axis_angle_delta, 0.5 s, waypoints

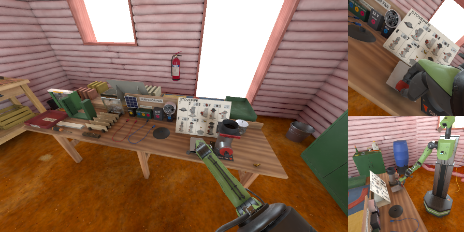R 522 -410 53, 14 -10 -98, 81 -56 17, 11, tips 15 34 124, 23 59 125, 7 60 125, -10 42 56. Base. Head -26 36. Camera 129 -39 732, 73 -35 -59, -43 -90 0

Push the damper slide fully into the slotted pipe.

position: -3.1 16.2 10.4; rotation: -0.11 -0.03 0.99 21.6; gripper: 0.0; thumb: 0.2 2.0 -0.8; index: -0.2 -1.1 -0.4; middle: -0.1 -1.0 -0.5; ring: 0.0 0.1 0.0
base: 0.0 0.0 0.0
